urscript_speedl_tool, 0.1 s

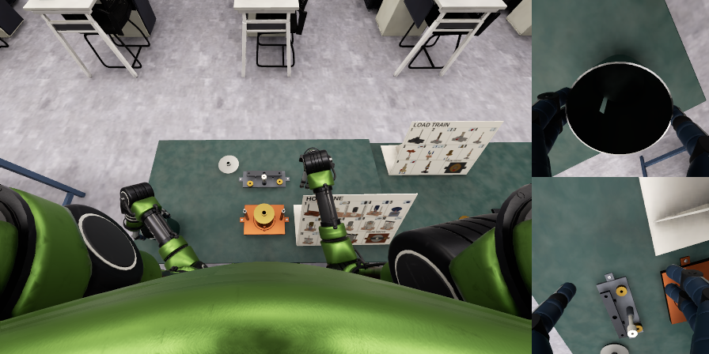R 173 787 369, 0 100 0, -20 0 -98, 102, tips 0 -60 145, 12 59 147, -12 59 147. L -456 843 157, 0 100 0, -61 0 -79, 104, tips 0 61 146, 12 -60 147, -12 -61 147. Base. Head 0 66. Camera 968, 0 91 41, 100 0 0

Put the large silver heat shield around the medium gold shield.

speedl(in_tool([0.000, 0.000, 0.000, 0.00, 0.00, 0.00]), a=5) # right
rq_move(48) # right
set_thumb([0.000, 0.000, 0.000]) # right
set_index([0.000, 0.000, 0.000]) # right
set_middle([0.000, 0.000, 0.000]) # right
speedl(in_tool([0.000, 0.000, 0.000, 0.00, 0.00, 0.00]), a=5) # left
rq_move(82) # left
set_thumb([0.000, -0.057, -0.011]) # left
set_index([0.000, 0.054, -0.006]) # left
set_middle([0.000, 0.051, -0.006]) # left
set_base([0.000, 0.000, 0.00])
set_head([0.00, 0.00])
